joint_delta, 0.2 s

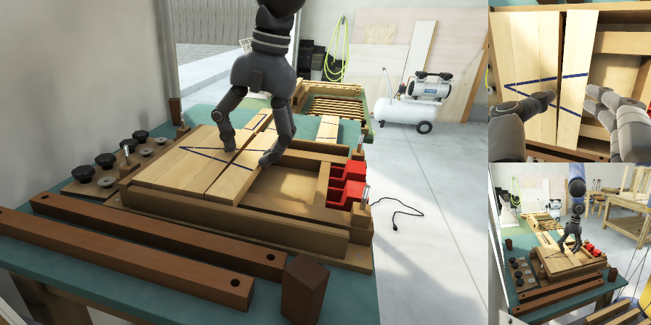R joints 95 28 -123 114 -56 -17 -24, 676 -97 84, 16 4 -99, -95 -26 -17, 51, tips 0 -37 176, 15 37 178, -15 36 178. Torso joints 844. Base. Camera 416 316 310, 49 -74 -46, -83 -55 1

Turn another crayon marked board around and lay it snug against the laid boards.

R499497503488501506493499t500500500i500498500m500499500 B500500500
